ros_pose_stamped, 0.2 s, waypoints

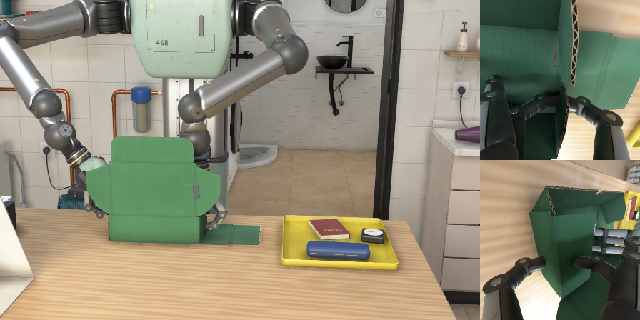R 500 -102 64, -1 60 -80, -2 80 61, 40, tips 0 -30 129, 23 101 131, 0 28 127, -23 103 129. L 519 116 18, 2 9 -100, 0 100 9, 0, tips 0 11 129, 23 -91 138, 0 -6 131, -23 -86 140. Base. Camera 2025 314 595, -97 -7 -25, -7 100 1
right_pose: {position: {x: 0.4995, y: -0.1018, z: 0.0639}, orientation: {x: 0.009, y: -0.948, z: -0.319, w: 0.003}}
right_gripper: {position: 0.0396}
right_thumb: {thumb_x: 0.0000, thumb_y: -0.0297, thumb_z: 0.1291}
right_index: {index_x: 0.0230, index_y: 0.1011, index_z: 0.1306}
right_middle: {middle_x: 0.0000, middle_y: 0.0275, middle_z: 0.1273}
right_ring: {ring_x: -0.0230, ring_y: 0.1030, ring_z: 0.1288}
left_pose: {position: {x: 0.5194, y: 0.1156, z: 0.0179}, orientation: {x: 0.002, y: 0.999, z: 0.047, w: 0.012}}
left_gripper: {position: 0.0000}
left_thumb: {thumb_x: 0.0000, thumb_y: 0.0110, thumb_z: 0.1288}
left_index: {index_x: 0.0230, index_y: -0.0914, index_z: 0.1384}
left_middle: {middle_x: 0.0000, middle_y: -0.0056, middle_z: 0.1307}
left_ring: {ring_x: -0.0230, ring_y: -0.0861, ring_z: 0.1400}
base: {forward: 0.0000, left: 0.0000, turn_left: 0.000}

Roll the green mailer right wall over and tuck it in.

right_pose: {position: {x: 0.5000, y: -0.1007, z: 0.0566}, orientation: {x: 0.008, y: -0.951, z: -0.310, w: 0.005}}
right_gripper: {position: 0.0433}
right_thumb: {thumb_x: 0.0000, thumb_y: -0.0293, thumb_z: 0.1283}
right_index: {index_x: 0.0230, index_y: 0.1029, index_z: 0.1294}
right_middle: {middle_x: 0.0000, middle_y: 0.0302, middle_z: 0.1318}
right_ring: {ring_x: -0.0230, ring_y: 0.1028, ring_z: 0.1289}
left_pose: {position: {x: 0.5188, y: 0.1182, z: -0.0006}, orientation: {x: -0.006, y: 0.995, z: 0.096, w: 0.004}}
left_thumb: {thumb_x: 0.0000, thumb_y: -0.0057, thumb_z: 0.1167}
left_index: {index_x: 0.0230, index_y: -0.0888, index_z: 0.1398}
left_middle: {middle_x: 0.0000, middle_y: 0.0219, middle_z: 0.1079}
left_ring: {ring_x: -0.0230, ring_y: -0.0823, ring_z: 0.1425}
base: {forward: 0.0000, left: 0.0001, turn_left: 0.000}
